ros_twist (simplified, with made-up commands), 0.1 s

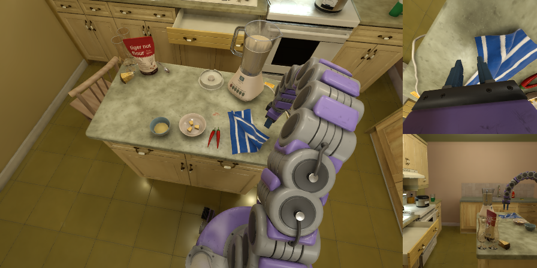R 610 0 1022, -1 0 -100, -91 42 1, 34. Base. Camera 38 162 1784, 46 16 -87, 32 -95 0

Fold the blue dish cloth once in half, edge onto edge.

twist: {linear: {x: -0.074, y: -0.023, z: -0.084}, angular: {x: 0.00, y: 0.00, z: 0.00}}
gripper: {position: 0.034}
cmd_vel: {linear: {x: 0.000, y: 0.000}, angular: {z: 0.00}}
